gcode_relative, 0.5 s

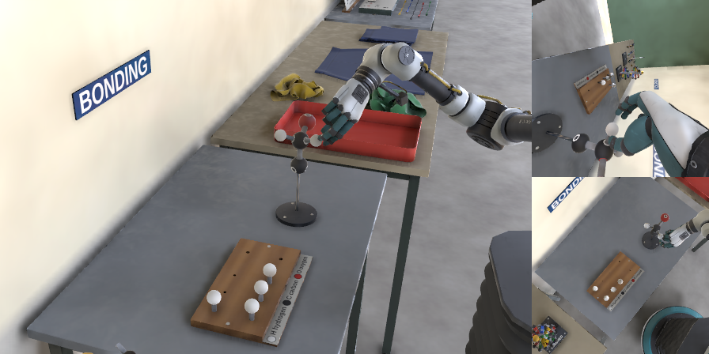R 524 -352 257, 67 6 -74, -8 100 1, 41, tips 15 19 125, 24 75 125, 6 75 125, -10 41 64, -22 40 57. Base. Camera 431 910 823, 16 -86 -48, -98 -19 2

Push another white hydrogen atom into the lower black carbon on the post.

G91 G1 X-22.3 Y64.8 Z-32.5 A16.0 B7.8 C-3.6 S40.5
M100 (ring) 0.0 0.1 1.3
M100 (little) -0.4 0.0 1.6
